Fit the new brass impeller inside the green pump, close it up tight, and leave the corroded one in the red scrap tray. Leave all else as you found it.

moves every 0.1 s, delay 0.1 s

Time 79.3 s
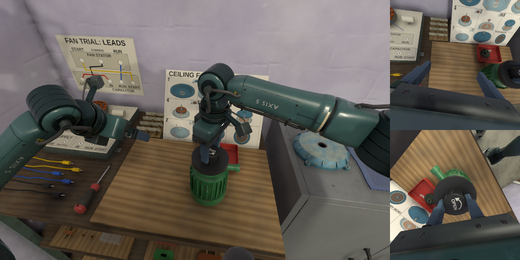C540 R511596341500600501428501431048e574547299 L455585349522577560594500466110e390582281 E512540

R501502500499558500500
R501502500499559500500
R501502500499559501500
R501502500499559501500
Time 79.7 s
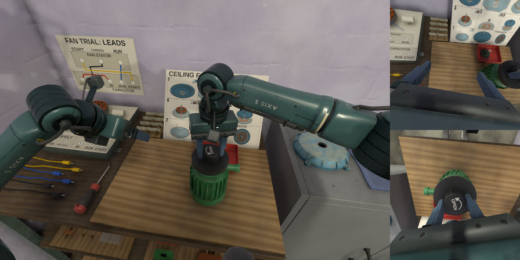C540 R511596341501600501400500507048e573548299 L455585349522577560594500466110e390582281 E512540

R501502500499558500500
R501502500499558500500
R501502500500559500500
R501502500500558500500
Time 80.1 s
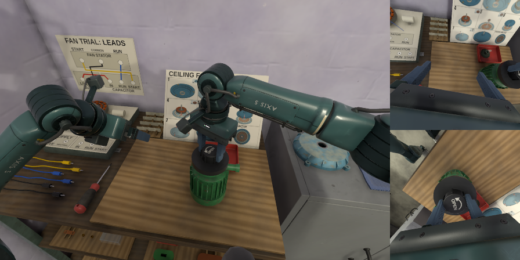C540 R511596341500600500438500578048e573549299 L455585349522577560594500466110e390582281 E512540

R501502500500554500500
R501502500499547500500
R501502500499529500500
hold
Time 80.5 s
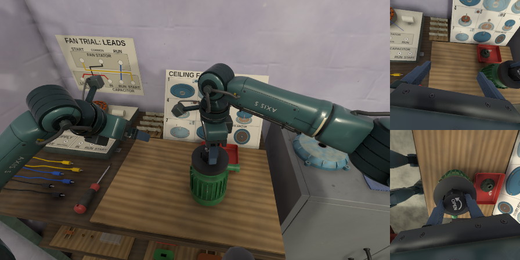C540 R511596341500600500504500600048e573550299 L455585349522577560594500466110e390582281 E512540

hold
hold
R501502500500500500518
hold
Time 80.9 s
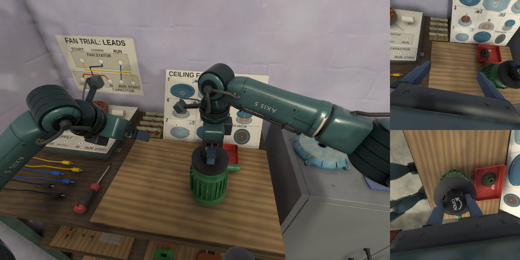C540 R511597341500600501508499600051e573550299 L455585349522577560594500466110e390582281 E512540

R500501500
hold
hold
hold
R500500500500490500500
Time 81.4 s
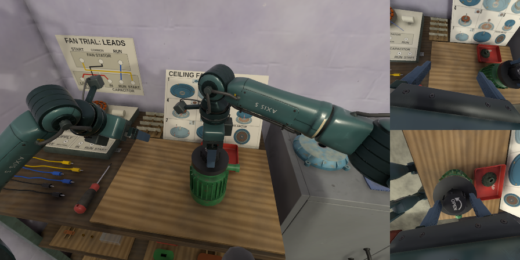C540 R511597340500600500508500600066e573550299 L455585349522577560594500466110e390582281 E512540

R500500500500473500500
R500500500500457500500
R500500500500447500500
R500500500500443500500
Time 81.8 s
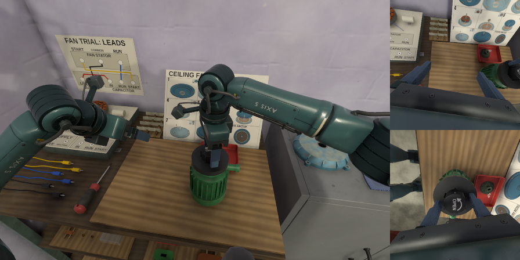C540 R511597340500600500465500594066e573549299 L455585349522577560594500466110e390582281 E512540

R500499500500442501500
R500500500500442501500
R500500500500442500500
R500500500500442500500
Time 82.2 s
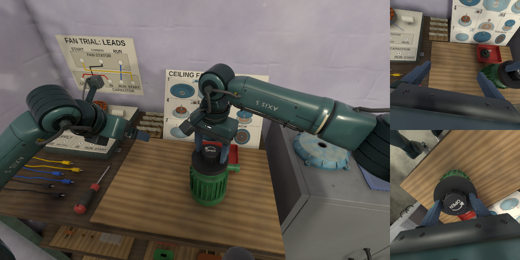C540 R511597340500600500407500538066e573548299 L455585349522577560594500466110e390582281 E512540

R499499500500442501500
R500500500501442501500
R500500500501442500500
R500500500500442500500
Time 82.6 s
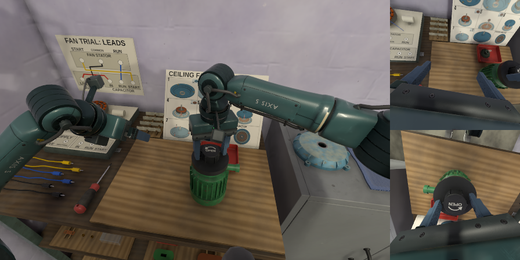C540 R511597340500600500410500457066e574546299 L455585349522577560594500466110e390582281 E512540

R500500500500442500500
R500500500500442501500
R500499500500442501500
R500499500500442500500
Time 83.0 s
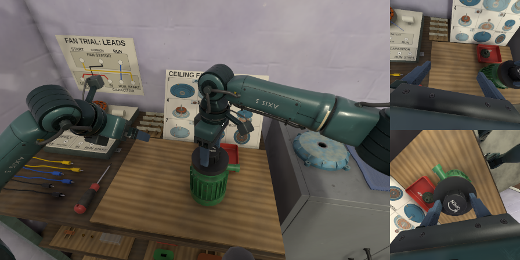C540 R511597340500600500471500404066e574545299 L455585349522577560594500466110e390582281 E512540

R500500500501442500500
R500500500500442500500
R500500500500442500500
R500500500500442501500
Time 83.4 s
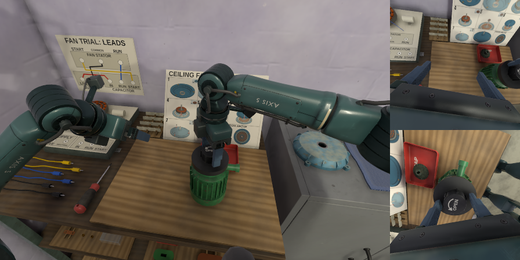C540 R511596340500600500551500414066e573544299 L455585349522577560594500466110e390582281 E512540

R500500500500442501500e502503499
R500500500500442500500
R500500500500442500500
R500500500500444500500
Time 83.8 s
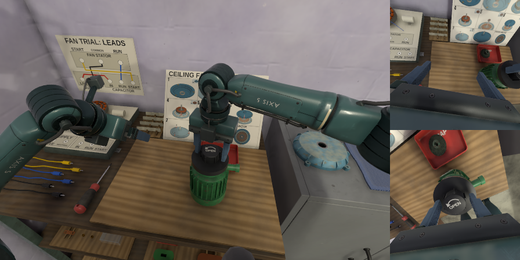C540 R511597340500600500598500479066e574545299 L455585349522577560594500466110e390582281 E512540

R500500500500448500500
R500500500500461500500
R500500500500481500500
R500500500500495500500
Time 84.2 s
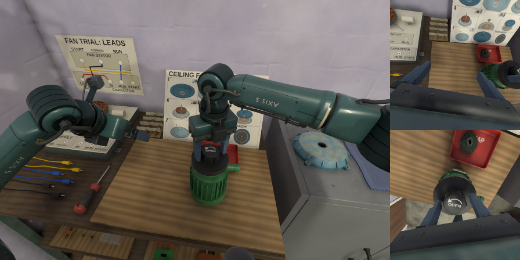C540 R511596340500600500591500542066e574544299 L455585349522577560594500466110e390582281 E512540

hold
R500500500500500500460
R500500500500500500460
R500500500500500500460
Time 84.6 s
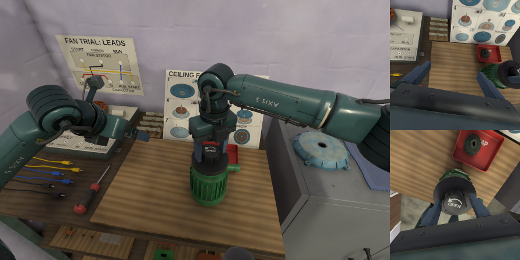C540 R511597340500600500590500543056e574544299 L455585349522577560594500466110e390582281 E512540

R500500500500500500460
R500500500500500500490
R500500500500500500490
R500500500500510500490
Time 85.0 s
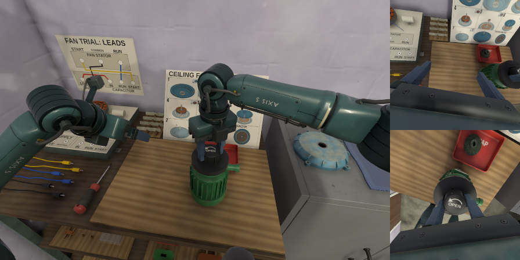C540 R511597340500600500590500543048e574544299 L455585349522577560594500466110e390582281 E512540

R500501500500528500500
R500501500500544500500
R500501500500553500500
R500502500500557500500
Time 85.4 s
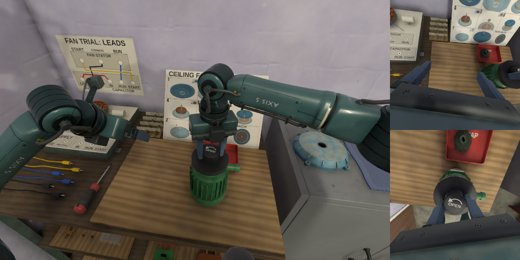C540 R511597340500600500600500500048e574544299 L455585349522577560594500466110e390582281 E512540

R500502500500558499500
R500502500500559499500
R500502500499558499500
R501502500499558499500
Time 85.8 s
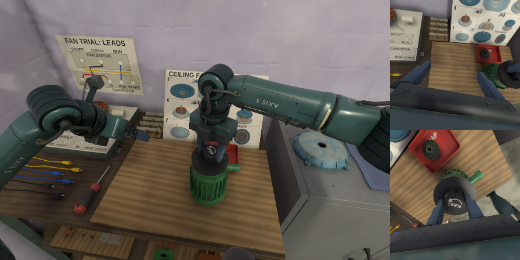C540 R511597341500600500568501426048e574545299 L455585349522577560594500466110e389582281 E512540

R501502500499558499500
R501502500499558499500
R501502500499558500500
R500502500499558500500
